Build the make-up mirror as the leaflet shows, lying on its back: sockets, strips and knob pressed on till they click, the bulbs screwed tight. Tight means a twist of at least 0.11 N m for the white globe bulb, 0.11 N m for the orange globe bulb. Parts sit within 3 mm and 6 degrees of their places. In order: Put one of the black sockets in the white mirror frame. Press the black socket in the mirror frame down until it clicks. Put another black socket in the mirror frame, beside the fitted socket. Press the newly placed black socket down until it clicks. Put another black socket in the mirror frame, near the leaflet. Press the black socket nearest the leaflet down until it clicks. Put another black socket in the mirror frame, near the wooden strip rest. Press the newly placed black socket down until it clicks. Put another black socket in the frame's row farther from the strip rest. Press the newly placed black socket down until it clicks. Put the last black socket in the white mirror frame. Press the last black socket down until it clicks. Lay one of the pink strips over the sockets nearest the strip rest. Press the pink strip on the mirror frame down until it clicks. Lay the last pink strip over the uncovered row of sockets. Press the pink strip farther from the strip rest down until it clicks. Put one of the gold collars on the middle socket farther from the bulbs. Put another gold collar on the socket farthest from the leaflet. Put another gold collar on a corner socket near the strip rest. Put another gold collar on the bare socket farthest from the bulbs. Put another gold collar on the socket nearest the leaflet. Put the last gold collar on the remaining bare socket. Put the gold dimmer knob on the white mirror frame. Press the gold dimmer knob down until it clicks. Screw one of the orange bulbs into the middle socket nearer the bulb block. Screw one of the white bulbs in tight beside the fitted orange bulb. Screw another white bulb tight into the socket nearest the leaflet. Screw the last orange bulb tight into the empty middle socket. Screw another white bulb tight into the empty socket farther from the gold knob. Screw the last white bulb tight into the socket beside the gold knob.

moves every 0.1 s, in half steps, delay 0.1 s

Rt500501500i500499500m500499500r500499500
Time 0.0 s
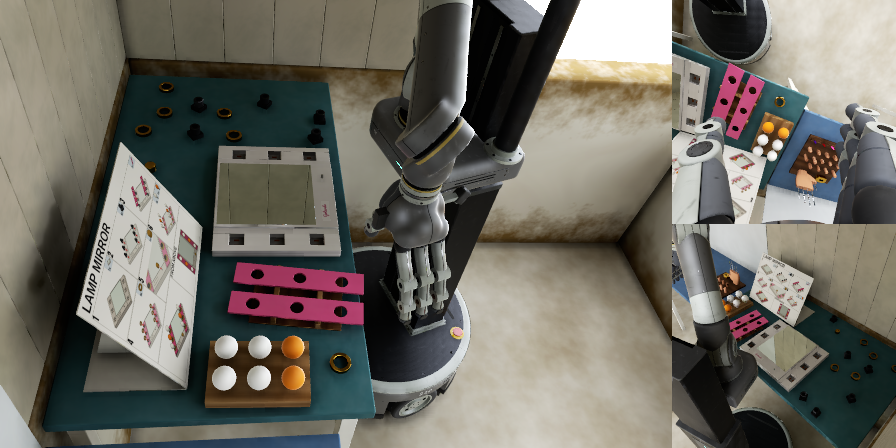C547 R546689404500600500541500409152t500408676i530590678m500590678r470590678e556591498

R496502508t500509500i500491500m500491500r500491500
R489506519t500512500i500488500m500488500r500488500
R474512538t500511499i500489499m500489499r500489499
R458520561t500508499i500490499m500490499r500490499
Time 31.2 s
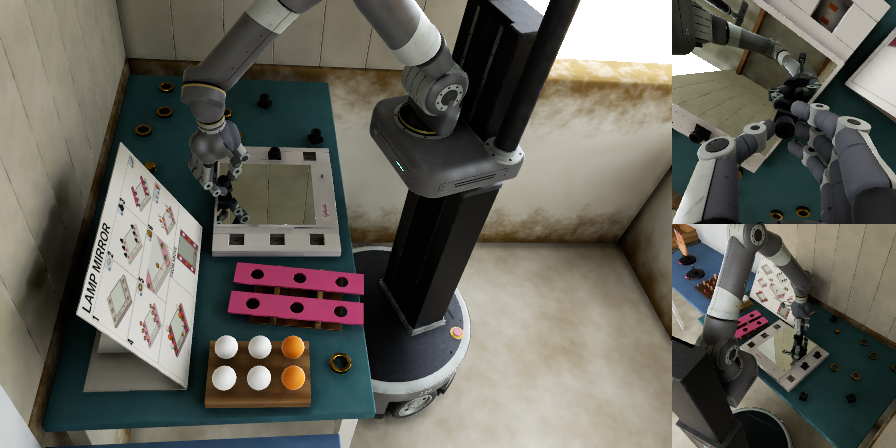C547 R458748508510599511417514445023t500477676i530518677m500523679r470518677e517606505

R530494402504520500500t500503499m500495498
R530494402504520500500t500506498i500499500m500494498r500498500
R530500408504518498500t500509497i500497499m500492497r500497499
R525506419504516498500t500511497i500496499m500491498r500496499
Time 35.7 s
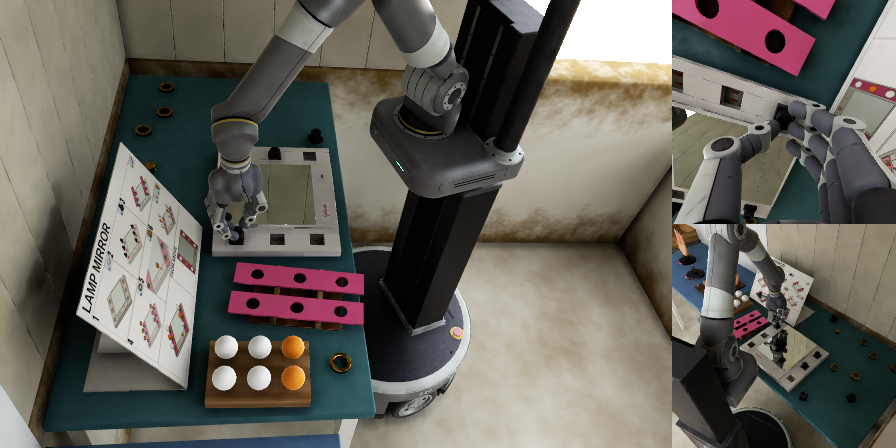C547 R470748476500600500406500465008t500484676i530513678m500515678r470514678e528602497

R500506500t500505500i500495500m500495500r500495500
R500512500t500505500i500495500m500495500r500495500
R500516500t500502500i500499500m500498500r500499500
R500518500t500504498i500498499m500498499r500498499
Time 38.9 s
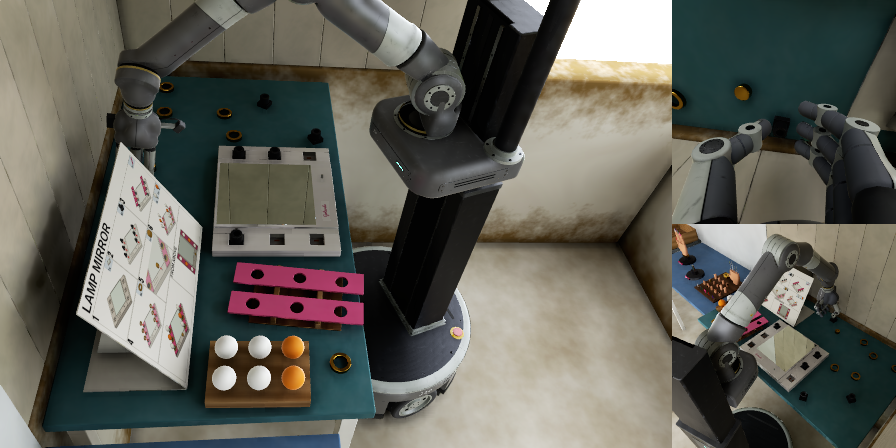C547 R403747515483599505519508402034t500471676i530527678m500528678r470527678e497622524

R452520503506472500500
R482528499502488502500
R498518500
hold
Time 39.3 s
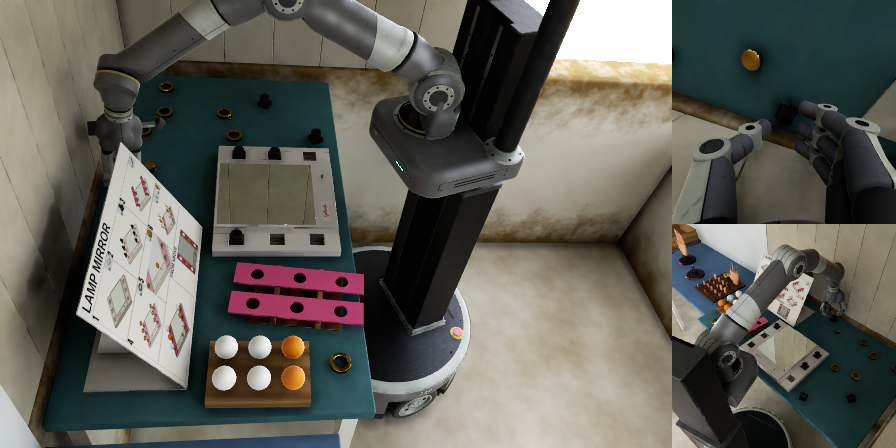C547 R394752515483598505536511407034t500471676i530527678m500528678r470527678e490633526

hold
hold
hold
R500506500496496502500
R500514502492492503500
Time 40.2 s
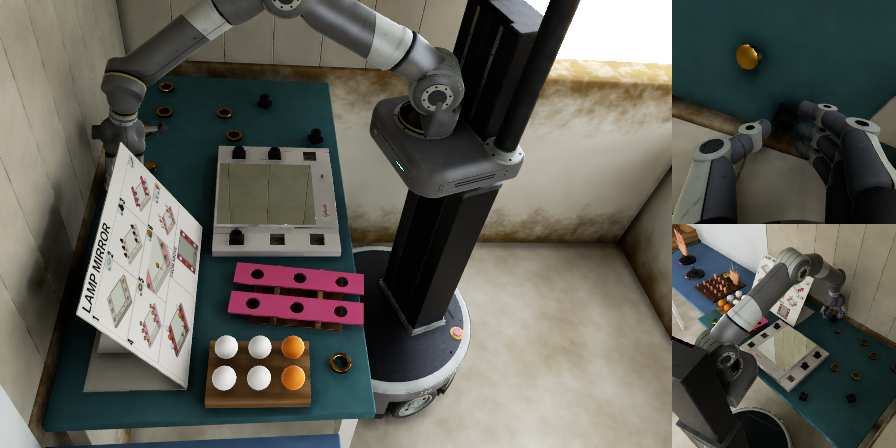C547 R393757516480598498541507409034t500471676i530527678m500528678r470527678e488635531

R498510500t500506500i500495500m500494500r500495500
Rt500505500i500495500m500495500
R500500500i500496500r500495500
Rt500502499i500499500m500498499r500500499
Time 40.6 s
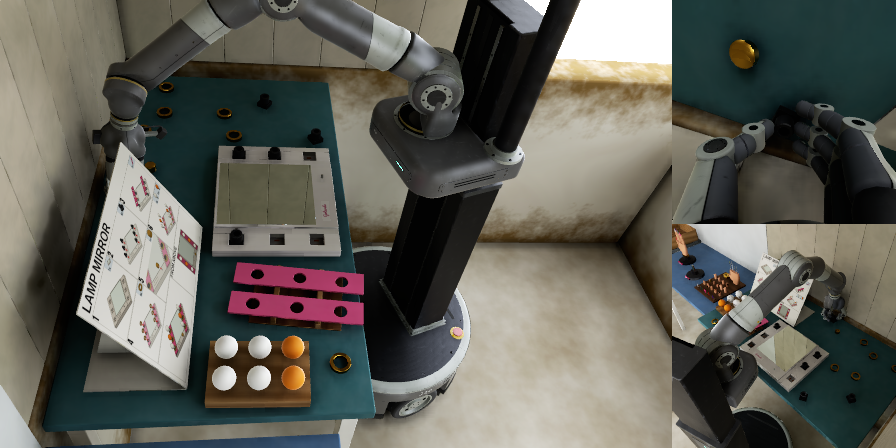C547 R393760516480598497542506409024t500475676i530523678m500523679r470524678e487637532

Rt500506498i500498499m500495498r500499499
Rt500510496i500496498m500493497r500497499
R500498500t500510496m500492497
R502486500t500510497i500496499m500490497r500496499
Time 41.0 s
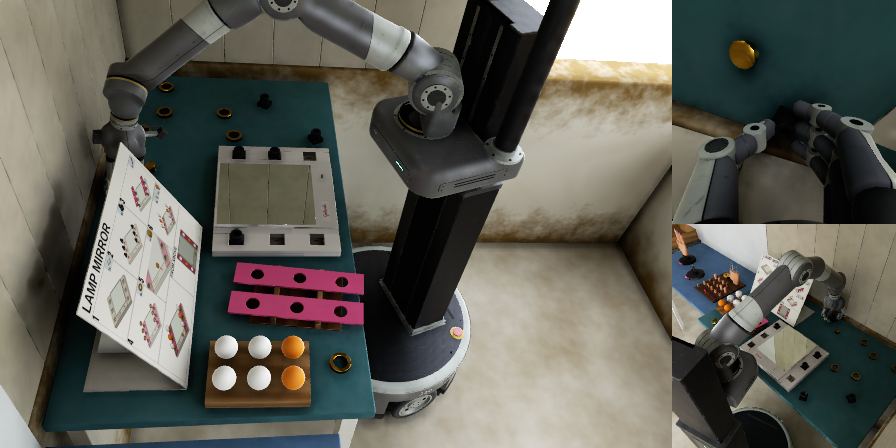C547 R393760516479598497542506409022t500478675i530520677m500524679r470522677e488637532

R508474501t500508498m500489497
R536470500t500507498
R570476498t500503499i500501500m500489497r500500501
R590482496t500501500i500503501m500491497r500502501
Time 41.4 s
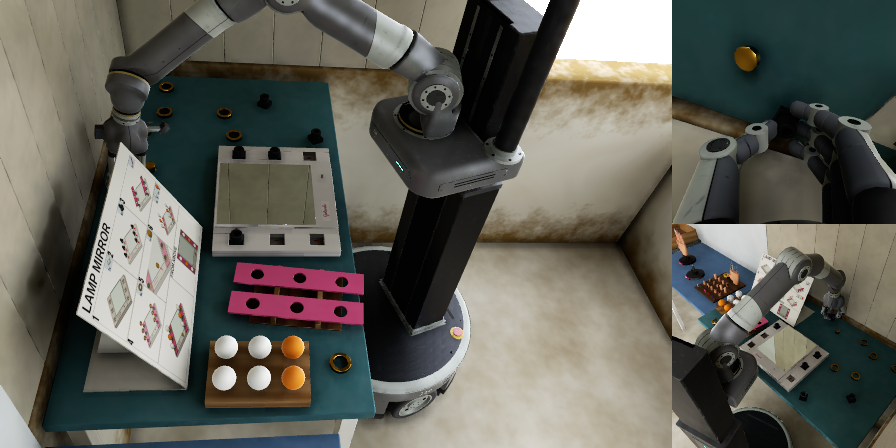C547 R396756516479598497542506409021t500480675i530516676m500524679r470518676e490631533

R601490494
R602494496t500501500m500492498
R602492496t500502499
R601492492500506496500t500504499
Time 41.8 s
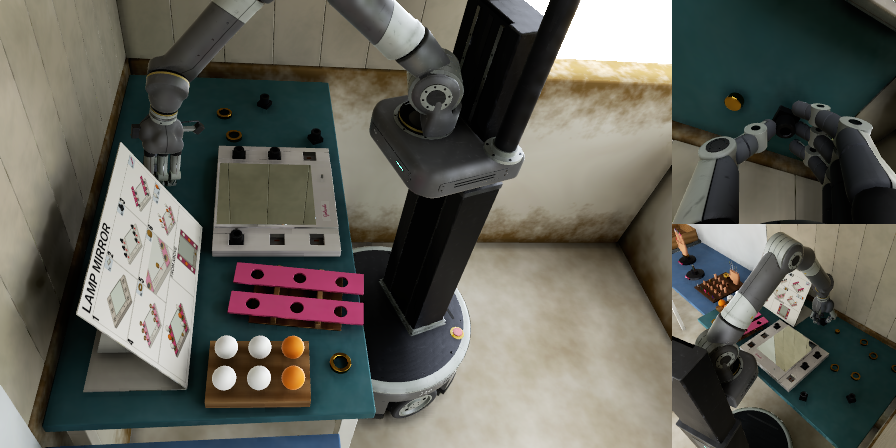C547 R418753515479598497542506409022t500478676i530519677m500523679r470520677e502616533

R599492484500512496500
R598492476502520494500t500506498i500499500m500492498
R596492470503530492500t500507498m500492497r500499500
R590492464505540490500m500491497
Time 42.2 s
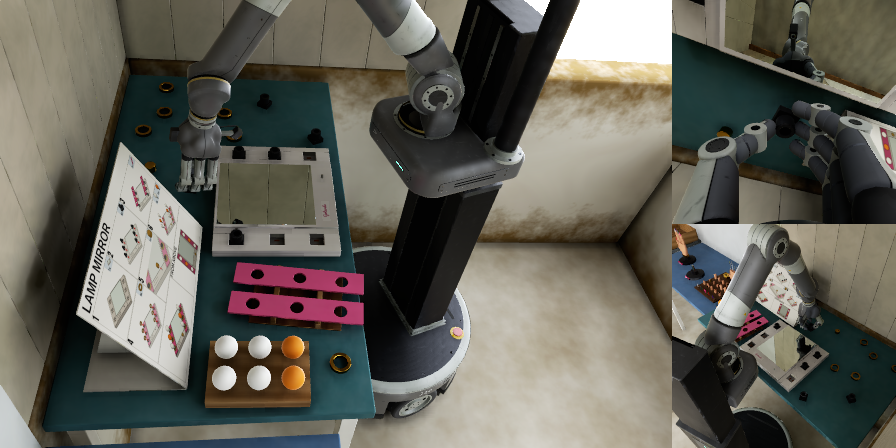C547 R440751512480598499534506406022t500478676i530519677m500523679r470520677e513605527

R583492455507548490500i500498500r500498500
R573492451508552493500i500499500m500492498r500499500
R567494450508554493500t500504499r500501500
R563494448508556495500t500502499i500501500m500493498
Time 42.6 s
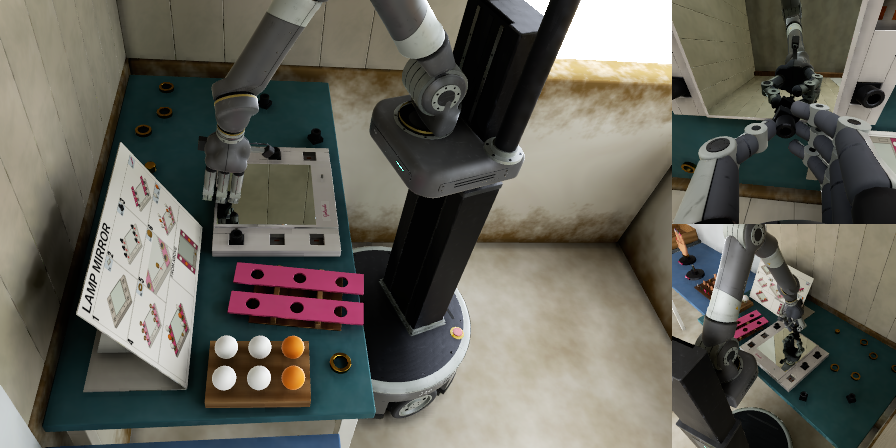C547 R460749503487599509500509400021t500479675i530517677m500523679r470518677e523600512

R561494448510558497500t500501500i500502501m500493498
R561494448512558497500t500501500m500494498r500502501
R563494448514558499500m500492497
R563494448516558501500i500501500m500494498r500501500
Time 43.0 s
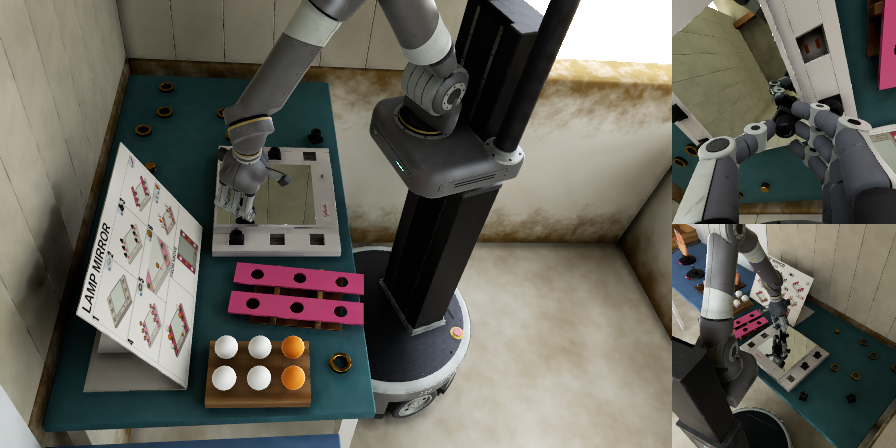C547 R474748491496598520457516411022t500478676i530518678m500523679r470520677e531600498

R561494448516556503500e536512438
R559498450516552505500t500502499i500501500m500495499
R555506453516548505500
R536516470510532503500t500503499
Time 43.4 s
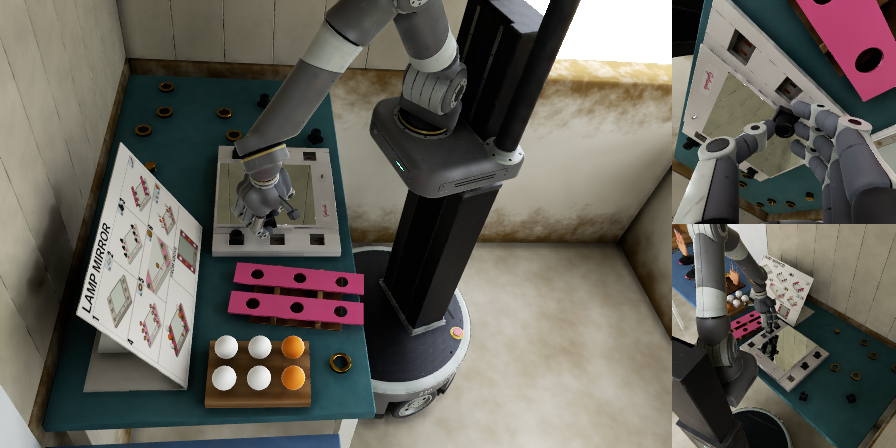C547 R488746480504595531424523440023t500477676i530519678m500523679r470521677e539602485

R513526489504514500500t500505498i500499499m500494498r500499500
R500520500t500506498m500493498
hold
Rt500507498i500499500m500492498r500498500
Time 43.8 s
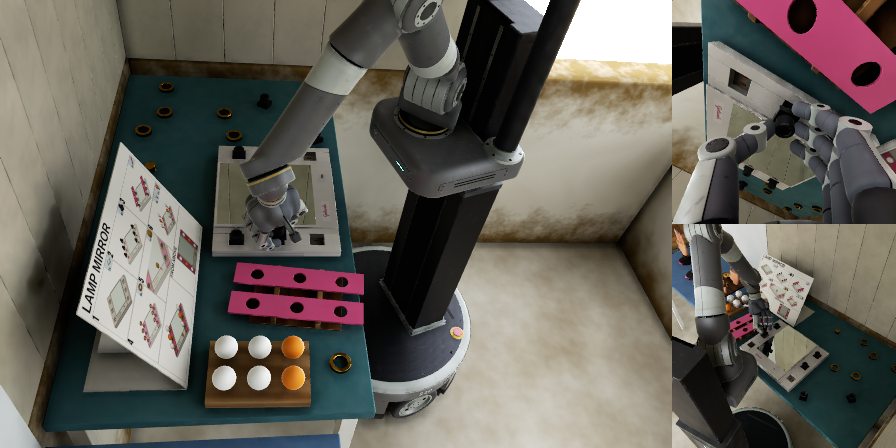C547 R493751476508593535415525453022t500478676i530519677m500523679r470520677e539606478

Rt500504499m500493498r500499500
R500500500t500502500i500501501r500501501
Rm500494498r500502500
hold
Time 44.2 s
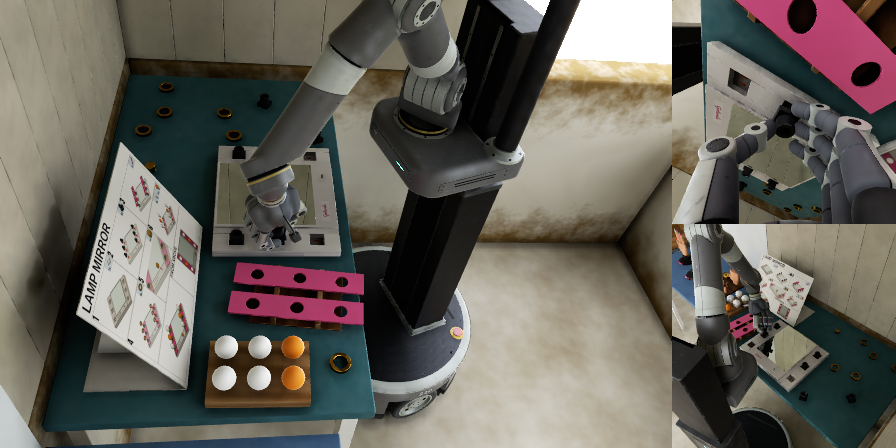C547 R493751476508593535415525453022t500478676i530518677m500523679r470519677e539606479

hold
R502506502497500510500
R502510504493500518500t500502499i500501500m500495498
R504510502495498512500
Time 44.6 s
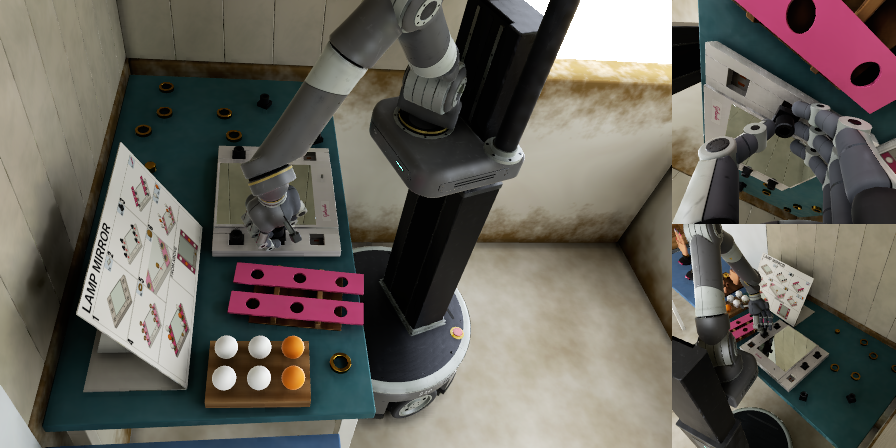C547 R493751476505594534414522453022t500477676i530519678m500523679r470521677e540606479

R500508500m500496499
R494506496500500502500t500503499m500495499
R494502494498500502500
R500502498492500505500t500504499i500499500m500494498
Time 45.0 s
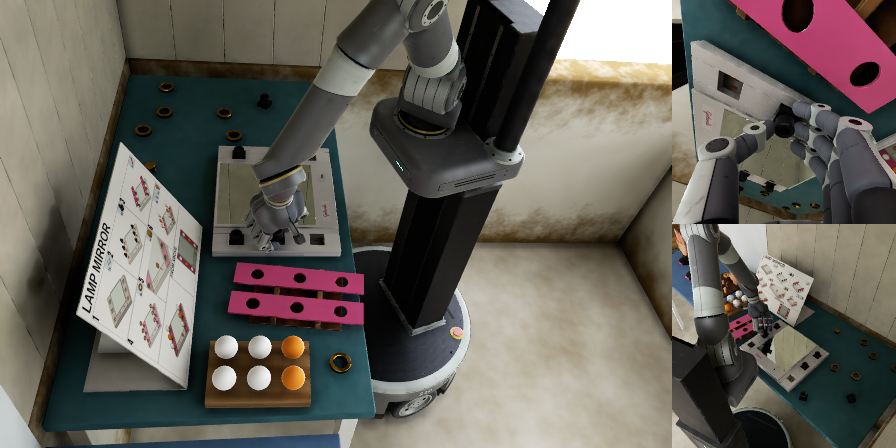C547 R493753476500595532414516452023t500477676i530520678m500523679r470521677e542605478

R504504504485500511500
R505504508483500515500m500495498
R507504508485500513500t500503499m500496499
R506504506489500509500t500501500m500499500
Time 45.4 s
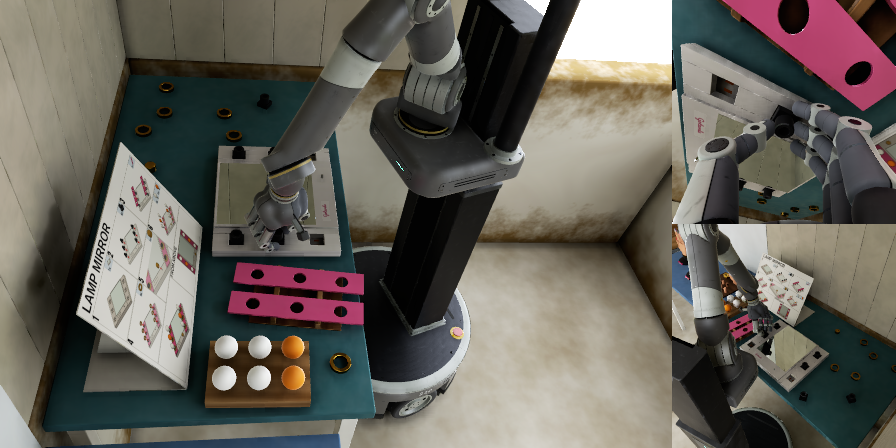C547 R493754477493597523413505451022t500477676i530519678m500522679r470521677e544602481

R504504506492500505500t500499500i500501500m500501500r500501500
Rt500498500i500502500
Rr500499500
Rt500499500r500499500
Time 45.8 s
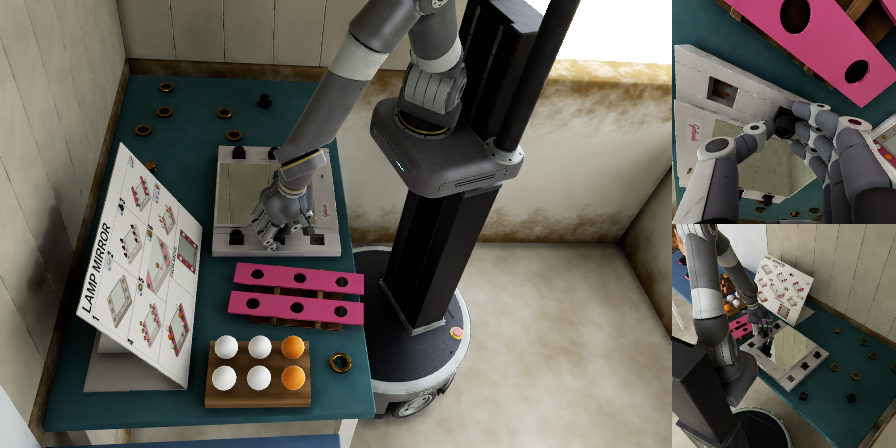C547 R494755478488598517413498451025t500476676i530520678m500524679r470521677e545600484

hold
R500500502500500502500
hold
R500500500500500500500
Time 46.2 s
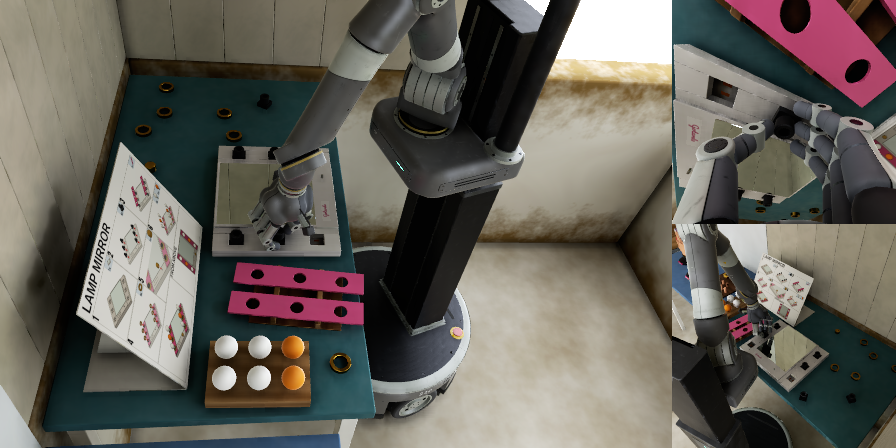C547 R494755478488598517413498451025t500475676i530521678m500524679r470520677e546600484

hold
R500500500
Rt500496500i500504500m500503500r500504500
R500498500i500506500m500504499r500505500
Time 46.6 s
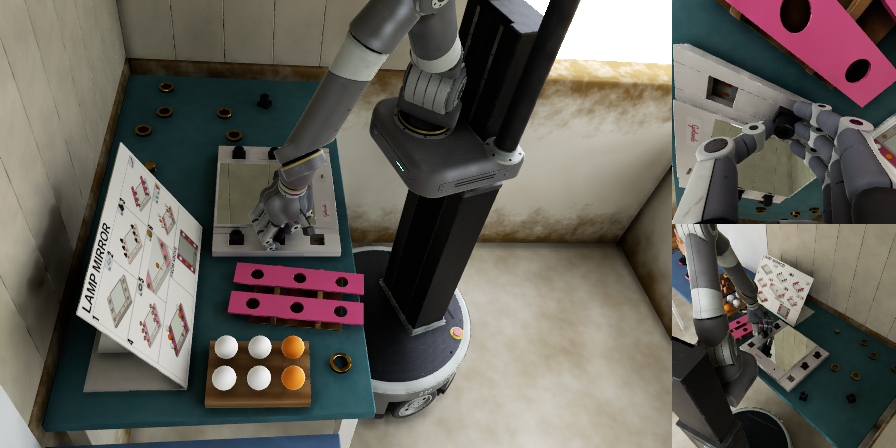C547 R494755478488598517413498451026t500475676i530521678m500524679r470521677e546600484

R500496500498500498500i500505500
R498492502489500491500m500501499r500503500
R496490504479500485500r500502501e464482560
R496488506475500482500e462484566
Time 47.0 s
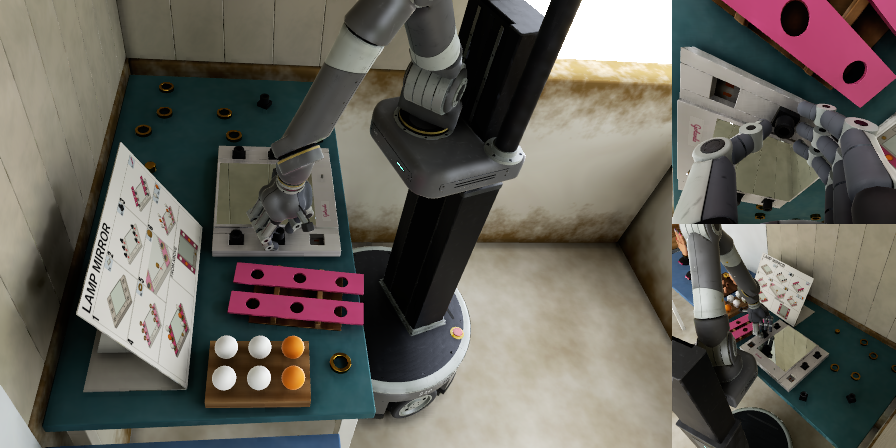C547 R494754478492599512413499451032t500471676i530526678m500527678r470525677e543599487

R496484502479500487500t500506499i500495500m500496500r500496500e472486558
R498478500r500495500e494488536
R500480500m500496500r500495500
R500486500t500505500i500495500m500496500r500495500
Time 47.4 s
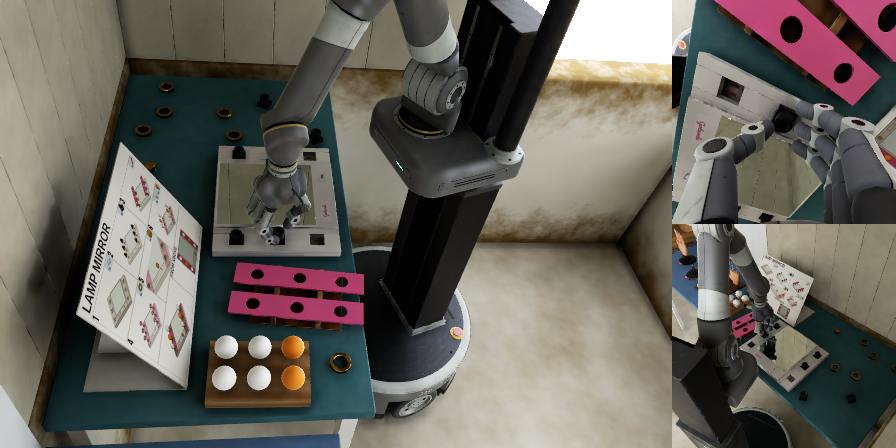C547 R493750478499600500413500451025t500475676i530522678m500524678r470523678e539596498

R500492500t500504500i500495500m500496500r500495500
R500496500t500504500i500495500m500496500r500495500
Rt500505500i500495500m500496500r500495500
Ri500495500m500496500r500495500
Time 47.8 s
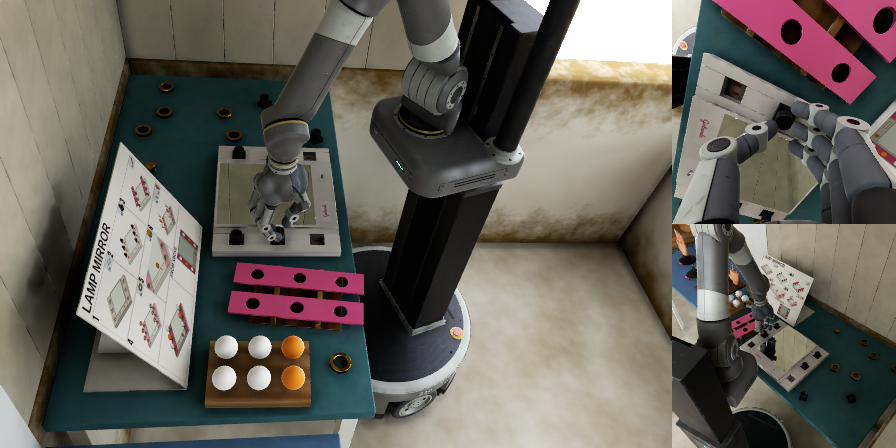C547 R494748478500600500413500451016t500480676i530517678m500519678r470517678e540595500

R500502500t500504500i500495500m500496500r500495500
R500506500t500504500i500495500m500496500r500495500
R500510500t500504500i500495500m500496500r500495500
R500512500t500504500i500495500m500496500r500495500
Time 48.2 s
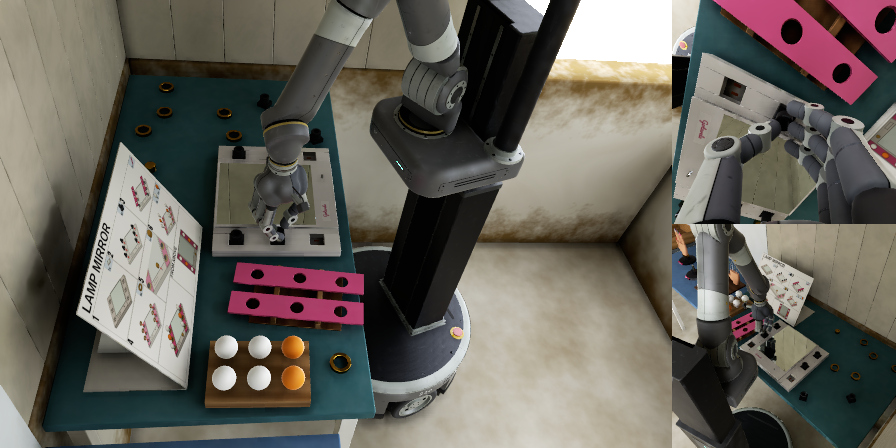C547 R494749478500600500413500451007t500484676i530511678m500515678r470512678e540595499

R500514500t500504500i500496500m500496500r500496500
R500518502t500504500m500501500r500497500
R502522502t500501500i500499500m500499500r500499500
R502524502t500504498i500498499m500496499r500498499
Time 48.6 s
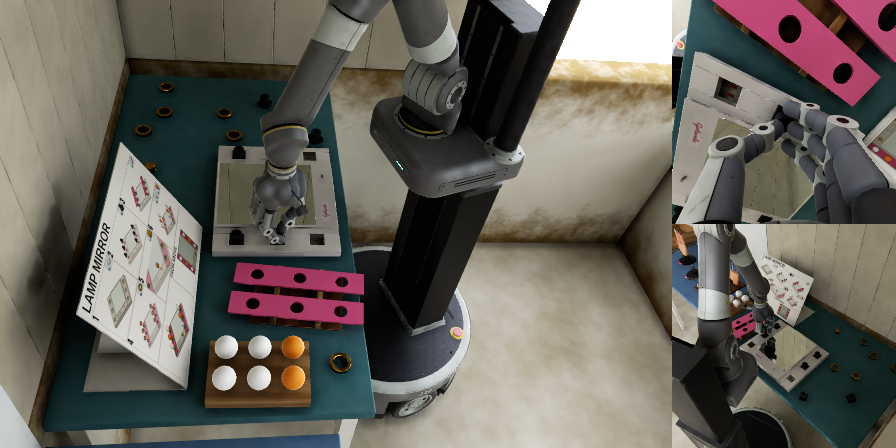C547 R493752478499600500413499451004t500488676i530507678m500515678r470507678e537596498

R500530502t500508496i500496498m500494499r500496498
R500534502t500510495i500495497m500493498r500495497
R502534502t500510496i500496498r500496498
hold
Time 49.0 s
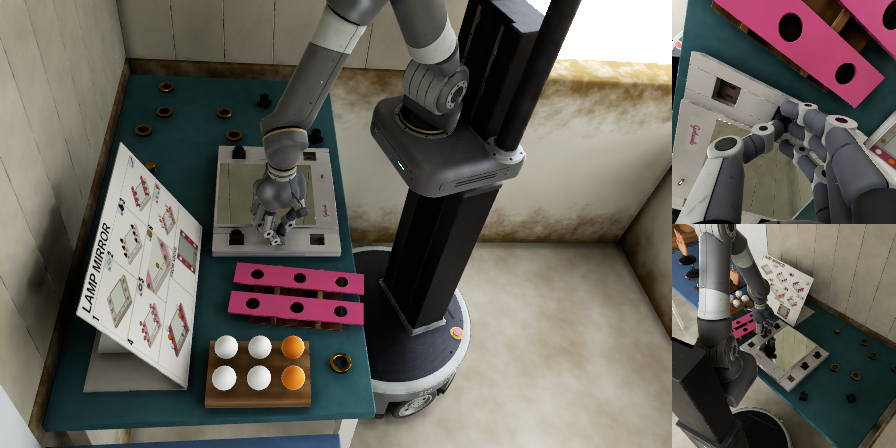C547 R493753478499600500413499451004t500489674i530503676m500516677r470503676e536597497

hold
R500502502t500509497
R500474502t500503499i500506501m500496500r500506501
R500460502t500490501i500517503m500505500r500517503
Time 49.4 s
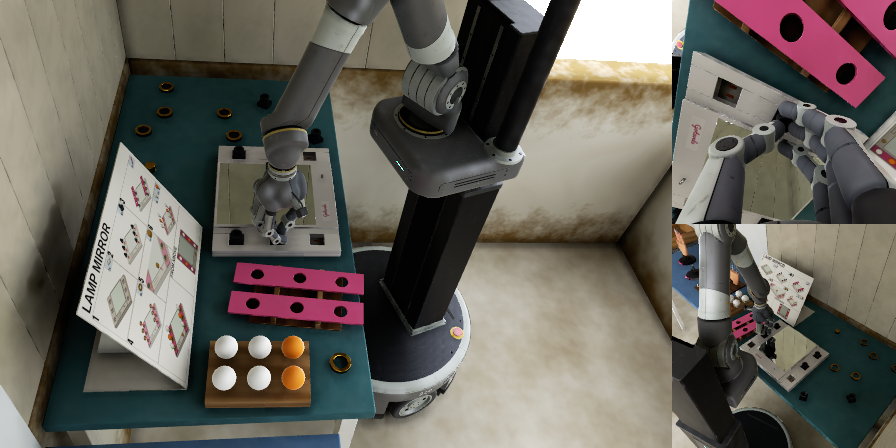C547 R493753478500600500413500451003t500490674i530502675m500516678r470502675e537597498

R502460502t500479502i500524502m500513500r500524502
R500478500i500520502m500513501r500520502
R498494498t500487501
Rr500505500
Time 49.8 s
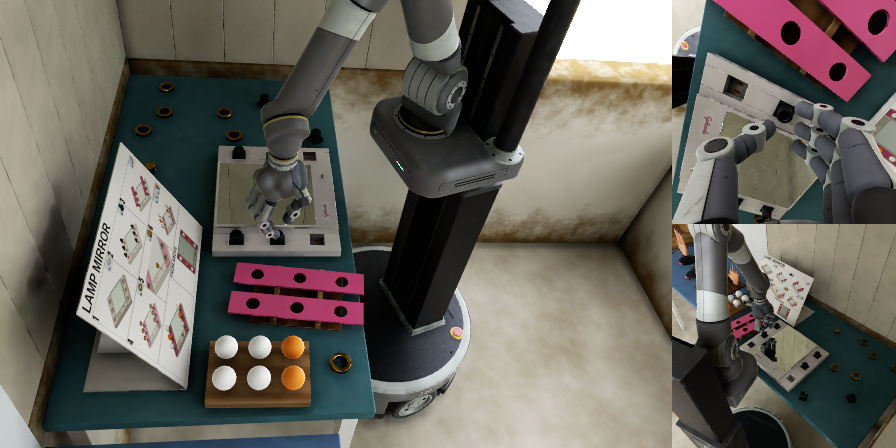C547 R493746478499600500413500451027t500475676i530524678m500525678r470525678e542593501

Ri500502500
Rm500501500 B499500499
B491500492
B477500480
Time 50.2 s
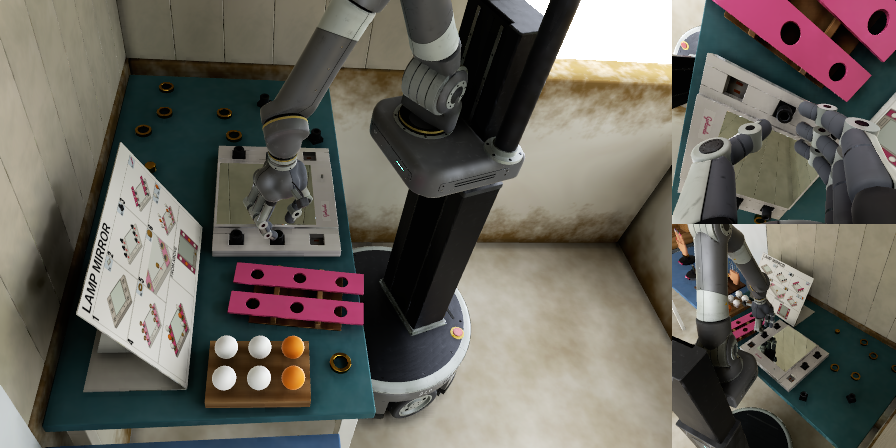C547 R493746478500600500412500452033t500471676i530527678m500527678r470527678e542593501

R504498504 B462501466
B452502457
B448502455
R500500500 B452502459
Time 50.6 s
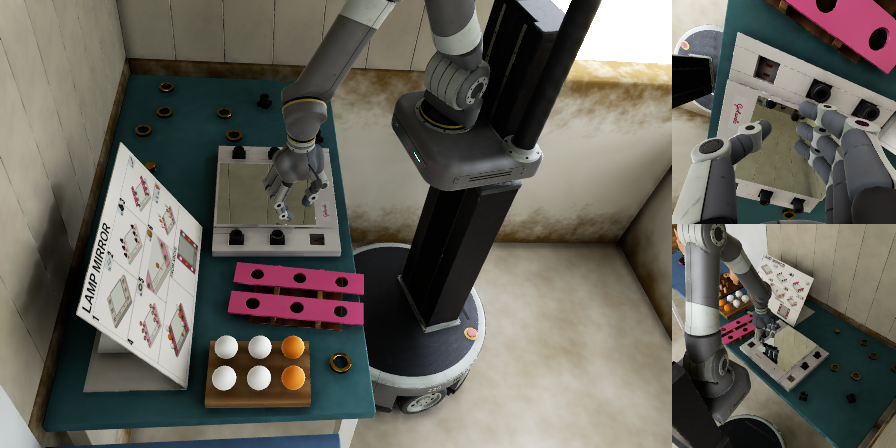C547 R504746496500600500408500462034t500471676i530528678m500527678r470527678e553594511

B461501466
B475501479
B490500492
R497502496
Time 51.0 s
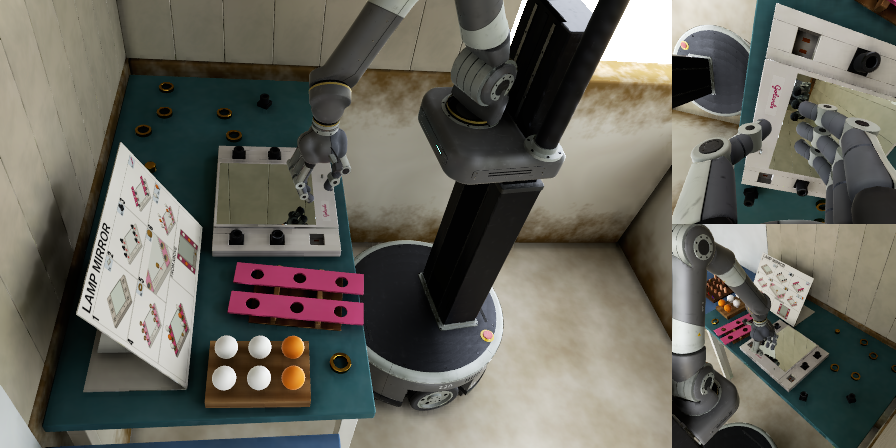C547 R515746509499600500405499470034t500471676i530528678m500527678r470527678e566593522

hold
R500500500
hold
hold
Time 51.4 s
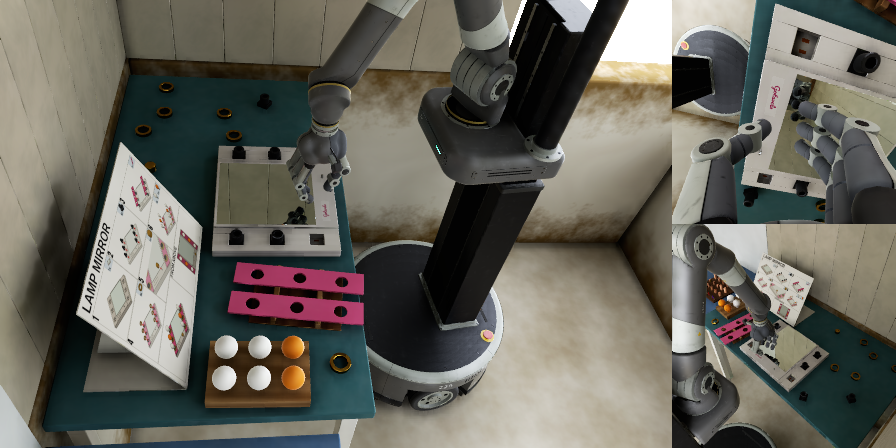C547 R515746508500600500405500470034t500471676i530528678m500527678r470527678e567593521

R500500502
R500500514
R500500532
R500502561
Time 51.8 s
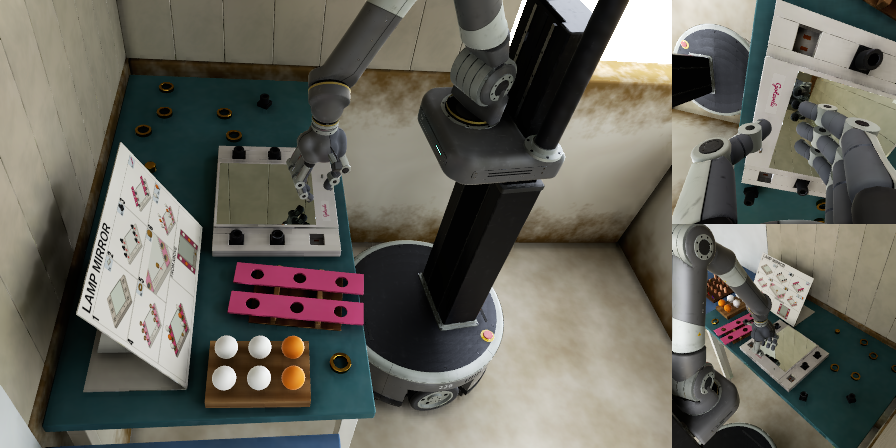C547 R515746510500600500405500470034t500471676i530528678m500527678r470527678e567593522

R499502585
R499502599
R500502603
R500502603
